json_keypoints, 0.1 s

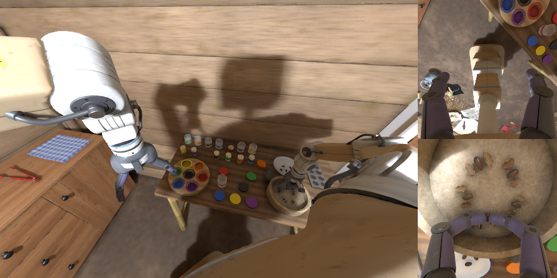R 189 -609 28, 0 0 -100, 60 80 0, 3, tips 0 -10 131, 0 10 131. L 347 -16 390, 0 0 -100, 0 -100 0, 126, tips 0 75 146, 0 -74 147. Base. Head -32 42. Camera 85 -49 746, 63 -39 -67, -53 -85 0
{"right": {"points": [189.0, -609.5, 147.6, 182.2, -618.3, 27.6, 196.0, -599.9, 27.6], "thumb": [0.0, -9.8, 130.5], "index": [0.0, 9.8, 131.1]}, "left": {"points": [347.6, -15.8, 510.4, 347.4, -88.7, 390.3, 347.4, 57.4, 390.5], "thumb": [0.0, 74.6, 146.0], "index": [0.0, -74.0, 146.6]}, "base": [0.0, 0.0, 0.000], "head": [-0.557, 0.732]}

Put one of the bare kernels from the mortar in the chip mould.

{"right": {"points": [189.0, -609.6, 147.1, 183.1, -617.1, 27.1, 195.1, -601.2, 27.2], "thumb": [0.0, -6.8, 128.5], "index": [0.0, 3.8, 128.1]}, "left": {"points": [347.5, -16.0, 510.5, 347.2, -88.8, 390.3, 347.3, 57.3, 390.6]}, "base": [0.0, -0.1, 0.000]}
